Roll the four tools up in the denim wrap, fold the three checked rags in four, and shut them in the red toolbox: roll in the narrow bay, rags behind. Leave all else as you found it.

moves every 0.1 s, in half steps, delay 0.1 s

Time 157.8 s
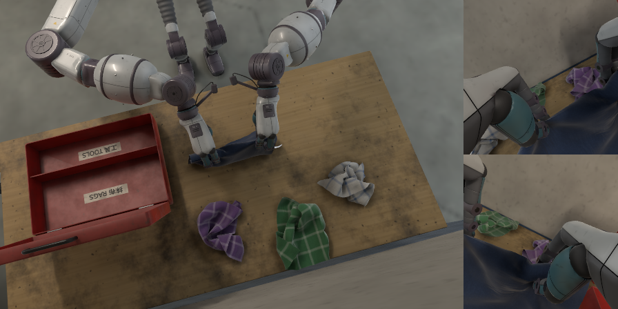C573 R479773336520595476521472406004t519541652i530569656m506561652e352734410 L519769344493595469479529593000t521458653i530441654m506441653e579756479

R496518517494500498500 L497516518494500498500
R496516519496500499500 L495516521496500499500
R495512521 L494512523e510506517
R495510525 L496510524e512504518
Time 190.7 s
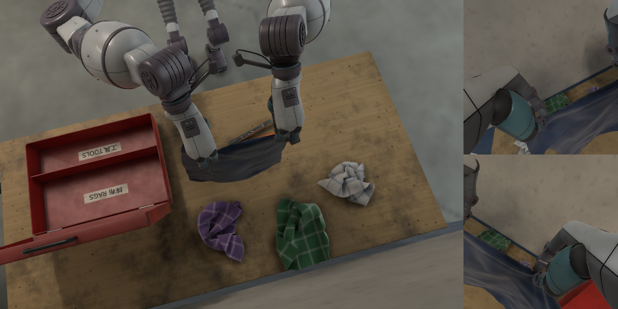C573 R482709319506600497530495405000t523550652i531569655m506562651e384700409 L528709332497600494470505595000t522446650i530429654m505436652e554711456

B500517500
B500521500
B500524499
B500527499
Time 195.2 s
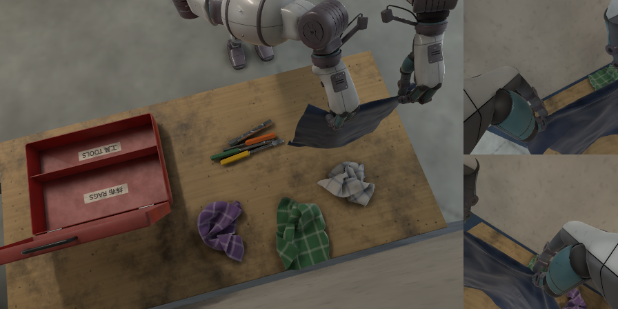C573 R564709345506600497530495405000t523550652i531569655m506562651e467700436 L610709358497600494470505595000t522446650i530429654m505436652e636711482

hold
hold
hold
hold
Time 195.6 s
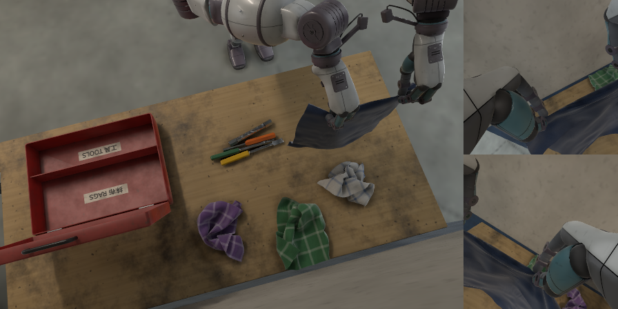C573 R564709345506600497530495405000t523550652i531569655m506562651e467700436 L610709358497600494470505595000t522446650i530429654m505436652e636711482

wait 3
R504504498 L504504498
R509508494498500499500 L509508494498500499500
R518516488496502499500 L519516486496502499500
R524524483494502498500 L526524479494504498500
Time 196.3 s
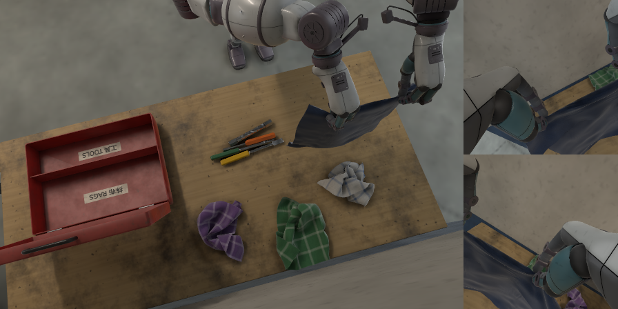C573 R565710344507600496529494405000t523550652i531569655m506562651e468700436 L611710357497600493470506595000t522446650i530429654m505436652e637712482

R532530478491502499500 L534530475492504497500
R534534475491504499500 L538534473491502499500
R537534475491504496500 L540536474491502499500
R536536476491504496500 L540536474489504498500
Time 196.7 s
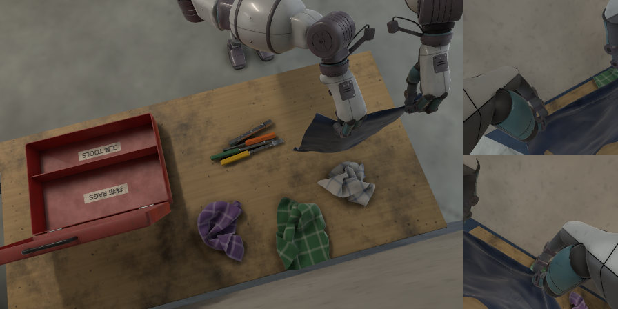C573 R571715340507599491528490404000t523550652i531569655m506562651e471703435 L617715352498599489473510596000t522446650i530429654m505436652e639716482

R531538480491504499500 L532538478489504498500
R526540487491502499500 L526542484491502499500
R517546497492502497500 L517546497494502498500
R506552509494500498500 L506552509494502498500e536538522
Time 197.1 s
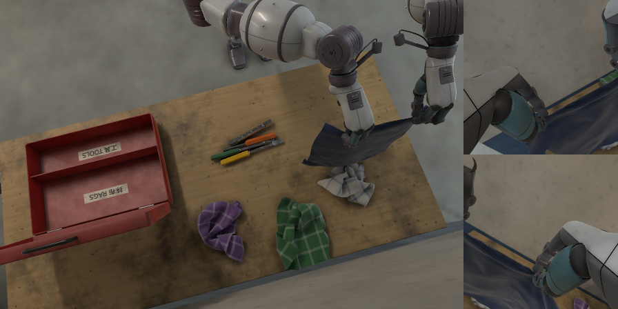C573 R578723336509599486525484405000t523550652i531569655m506562651e476706434 L624723348499598483475517595000t522446650i530429654m505436652e642722483

R496552524494500498500 L496552524494500498500
R491546538494500498500 L493548539494500498500
R485540560 L485540560496500499500
R480532578497500498500 L482532580496500499500
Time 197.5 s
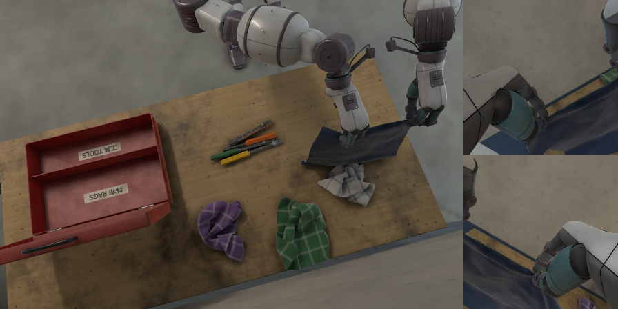C573 R578733340510598481524479405000t523550652i531569655m506562651e468712433 L624734351501598478475521595000t522446650i530429654m505436652e650731489

R477526593496500499500 L478526595496500499500e564534562
R477524601496500499500 L477524601e562528565
R479524597 L476526598497502501500e554526562
R477530589500500500500 L479532590e545526555
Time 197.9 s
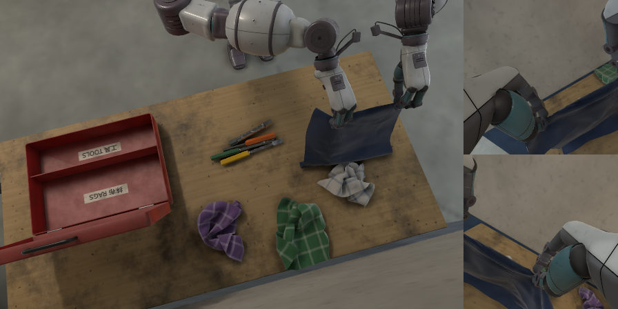C573 R574739357511597477524475406000t523550652i531569655m506562651e453715434 L620739369502597474476525594000t522446650i530429654m505436652e663739501

R482536575 L482536575e538524551
R483542566 L485540565502500501500
R486542559 L486542559
R486542556 L487544557
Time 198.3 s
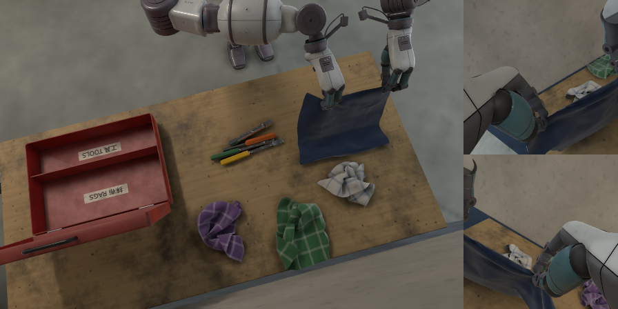C573 R570746374512596476524473407000t523550652i531569655m506562651e443718436 L616746385502596472476527593000t522446650i530429654m505436652e671744512

R489538551 L488538553
R489534544 L489534544
R493524532 L491524530
R496516519 L495518518
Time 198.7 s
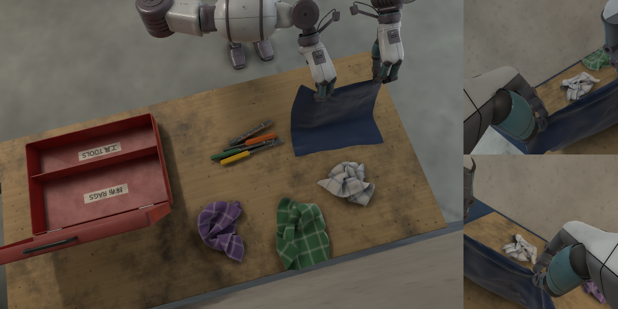C573 R567754384512596476524474406000t523550652i531569655m506562651e439722437 L613754396502596473476527593000t522446650i530429654m505436652e675749519

R499508509500500500500 L499506509
hold
hold
hold
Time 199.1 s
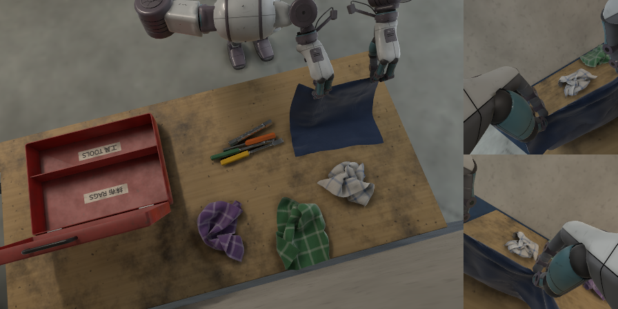C573 R566757387512596476524474406000t523550652i531569655m506562651e438723437 L613757398501596473476526593000t522446650i530429654m505436652e676750521

hold
hold
hold
hold
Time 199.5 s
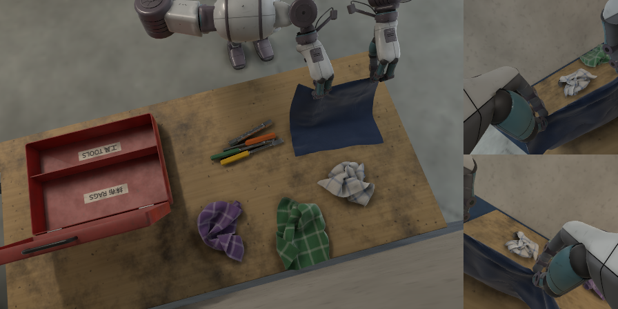C573 R566757387512596476524474406000t523550652i531569655m506562651e438723437 L613757398501596473476526593000t522446650i530429654m505436652e676750520

hold
hold
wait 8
R498504506 L498504506e504494505
R496508512 L498510513
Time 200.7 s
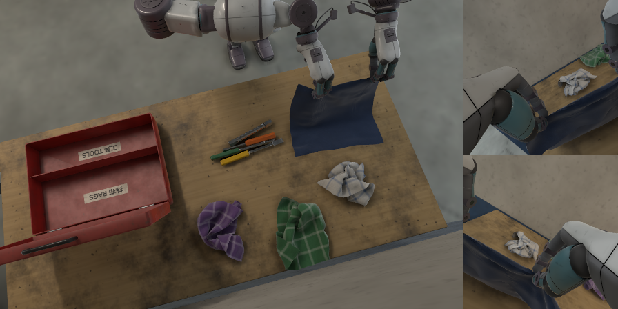C573 R566756387512596476524474406000t523550652i531569655m506562651e438723437 L613756398501596473476526593000t522446650i530429654m505436652e676750520

R495516525502498501500 L496516527502500501500
R495524538504498501500 L495524538504500501500
R493532549504500501500 L493530549504500501500
R493534556 L492534553504500501500
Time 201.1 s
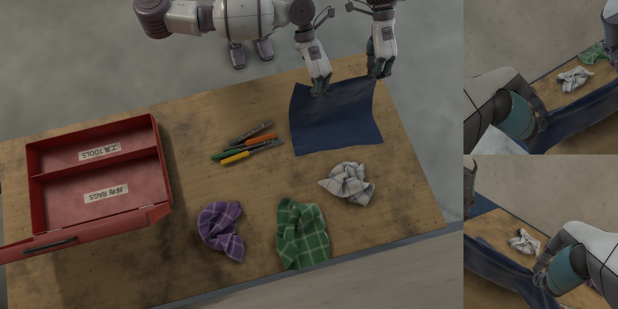C573 R565760391511597477525475406000t523550652i531569655m506562651e436724437 L612760403501597474476525594000t522446650i530429654m505436652e678751524

R492536558503500502500 L492536558
R492536558 L492538558504500501500e519508540
R490536556506500502500 L492536558506500502500e517504536
R490534556 L490534556e515504535
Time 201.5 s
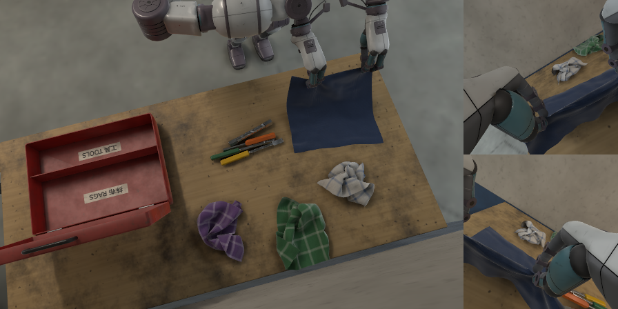C573 R564767403511597479525477406000t523550652i531569655m506562651e434727438 L610767415501597476476523594000t522446650i530429654m505436652e681754531

R490530554506500502500 L490532556506500502500
R490526554e492502502 L490526554
R490522554506500502500 L488522553506500502500
R488520553506500502500 L488522553506500502500
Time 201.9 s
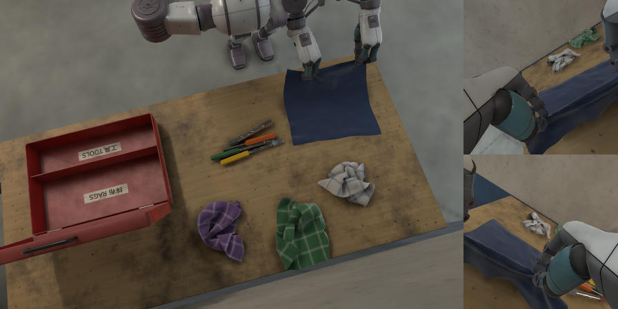C573 R561773414510598482525480405000t523550652i531569655m506562651e433729438 L608773426500598479475520595000t522446650i530429654m505436652e684755538

R486520551506500502500 L488518553506500502500
R486522551506500502500 L489518551506500502500
R489522548506500502500 L487520547506500502500e507498522
R492524543506500502500 L489526544506500502500e507498522
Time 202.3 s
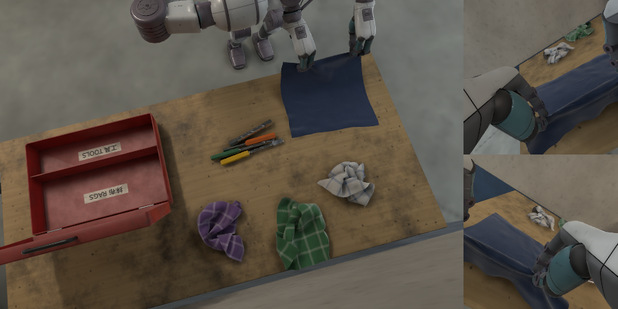C573 R558778425510598485525483405000t523550652i531569655m506562651e432731438 L605778437499598483475517595000t522446650i530429654m505436652e686756544

R492530533505500503500 L492530533506500502500
R495536525506500502500 L493538524506502502500
R497540515506500502500 L497540515507500500500
R498544511506500502500 L498544513507500500500
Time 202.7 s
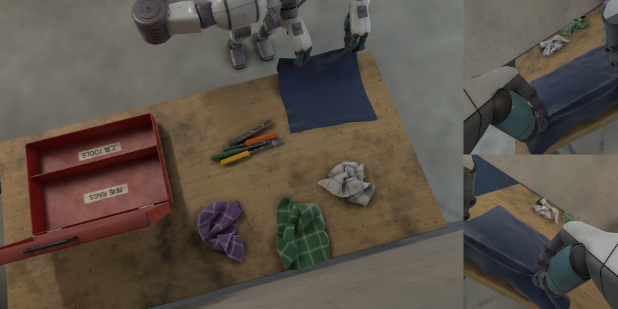C573 R557783433508599489525487404000t523550652i531569655m506562651e432734438 L603784444498599486475513596000t522446650i530429654m505436652e687757548

R499540509506500502500 L499538509504500501500
R497536508 L497534508503500502500
R498524506502500501500 L498524506
R498516503 L498516503502500501500
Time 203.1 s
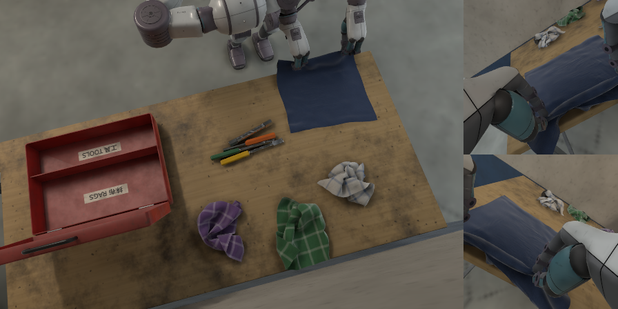C573 R556792435507599493525491404000t523550652i531569655m506562651e432738438 L603792447497599490475509596000t522446650i530429654m505436652e687760549

L499508502
hold
R500500500
hold
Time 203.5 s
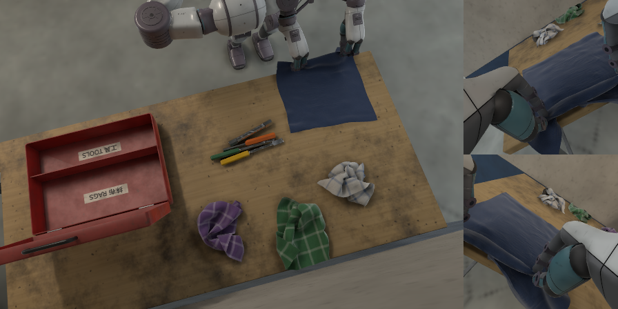C573 R556794435507599493525491404000t523550652i531569655m506562651e432739438 L602794447497599491475508596000t522446650i530429654m505436652e687761550

hold
hold
hold
hold
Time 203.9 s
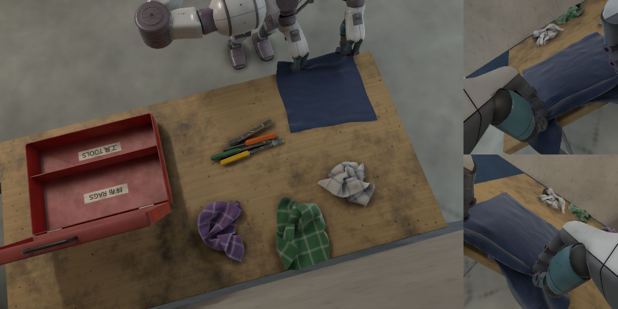C573 R556794435507599493525491404000t523550652i531569655m506562651e432739438 L602794447497599491475508596000t522446650i530429654m505436652e687761550

hold
R500496500503500499500 L501496498503500499500
R501488498504500501500 L501490498
R499478497506500502500 L501478498506500502500
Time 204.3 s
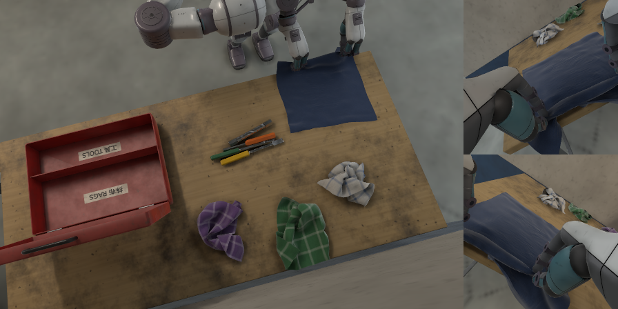C573 R556794435507600494525492404000t523550652i531569655m506562651e432739438 L603794447497600491475508597000t522446650i530429654m505436652e687761550

R501470496511500502500e500472500 L501470498511500502500e499478480
R501460496515500503500 L501460496513500502500e498472472
R501454496515500503500 L500454493515500503500
R501454496515500503500 L502454494517500504500
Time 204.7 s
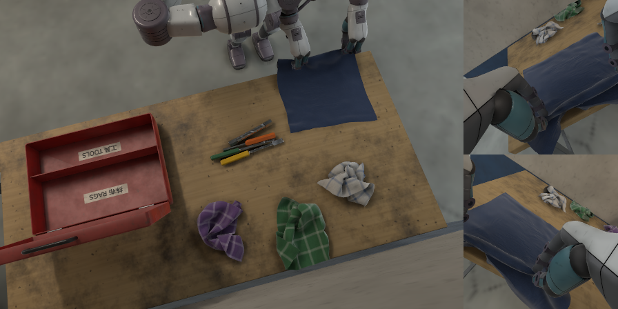C573 R556788435505600500525499403000t523550652i531569655m506562651e432734438 L603788447495600497475501597000t522446650i530429654m505436652e686757546

R502456497517500504500 L503454495517500504500
R501462498518500505500 L500462500518500503500
R499470504518500505500 L497470505518500503500m501506497
R495486514518500505500 L495486514519500504500
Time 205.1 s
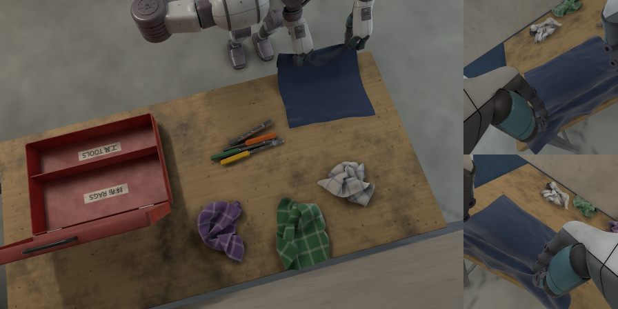C573 R556779435502599512525511404000t523550652i531569655m506562651e433730438 L603779447492599509475490596000t522446650i530430654m505436652e685753540

R494502520517500504500 L495502518518500505500
R495518518515500503500 L495518518515500503500
R495528514511500502500 L495530514509500501500
R497538508 L497538508
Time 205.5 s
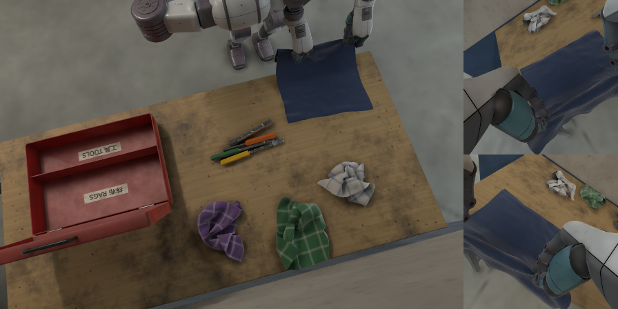C573 R555779439499597523524523406000t523550652i531569655m506562651e433729438 L601778451490597521476477594000t522446650i530430654m506436652e684752537

R498544503498500499500 L501544503500500500500e504512515
R500546500 L500546500497500501500
R501546498496500499500 L501544498496500499500
R501542498 L501542498
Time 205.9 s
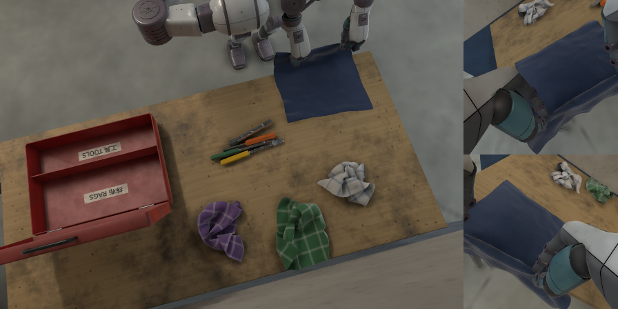C573 R555787440499597524524524406000t523550652i531569655m506562651e432734438 L601787451489597521476477594000t522446650i530430654m506435652e685755539

R501536498496500499500 L501536498496500499500
R499526497 L501526498
R500516500 L500514500
L500506500
